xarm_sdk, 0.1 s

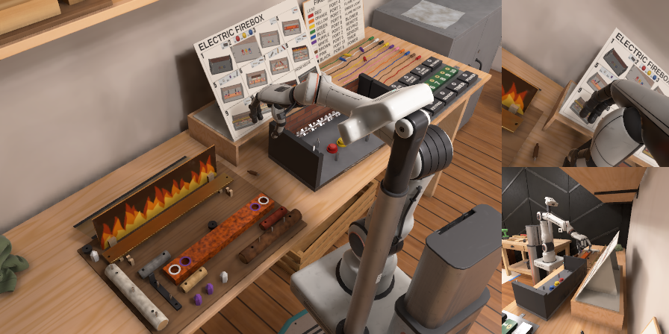R 581 1 217, 21 2 -98, 97 14 21, 66, tips 22 23 177, 33 110 178, 9 110 178, -14 57 94, -30 55 85. Base. Camera -446 726 1199, 61 -40 -68, -54 -84 0
arm.set_servo_cartesian([581.1, 1.1, 217.1, 168.0, 0.6, 98.0])
arm.set_gripper_position(409)
arm.move_thumb(21.7, 23.0, 177.0)
arm.move_index(33.3, 109.9, 178.4)
arm.move_middle(8.6, 109.8, 177.8)
arm.move_ring(-14.0, 57.2, 93.8)
arm.move_little(-30.2, 55.2, 84.7)
base.move(0.0, 0.0, 0.0)

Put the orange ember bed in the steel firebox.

arm.set_servo_cartesian([559.6, 51.5, 209.6, 168.8, -0.1, 98.5])
arm.move_thumb(21.8, 22.5, 176.9)
arm.move_index(33.4, 109.2, 178.2)
arm.move_middle(8.6, 109.9, 177.9)
arm.move_ring(-14.1, 57.4, 93.5)
arm.move_little(-29.5, 55.1, 84.5)
base.move(0.0, 0.1, 0.0)
